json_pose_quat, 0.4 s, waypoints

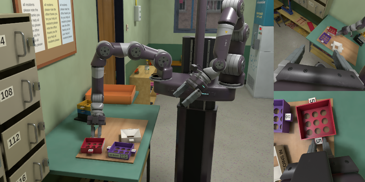R 346 -465 828, 44 15 -88, 32 -95 0, 24. L 337 -14 1110, 39 -64 -67, -82 -57 8, 94. Base. Camera 1483 212 1515, -89 -34 -30, -36 93 0
{"right": {"position": [0.346, -0.465, 0.828], "rotation": [0.041, -0.958, -0.158, -0.236], "gripper": 0.024}, "left": {"position": [0.337, -0.014, 1.110], "rotation": [0.219, 0.817, -0.406, 0.346], "gripper": 0.094}, "base": [0.000, 0.000, 0.000]}

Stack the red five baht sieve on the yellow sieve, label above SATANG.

{"right": {"position": [0.346, -0.466, 0.861], "rotation": [0.041, -0.958, -0.158, -0.237], "gripper": 0.000}}
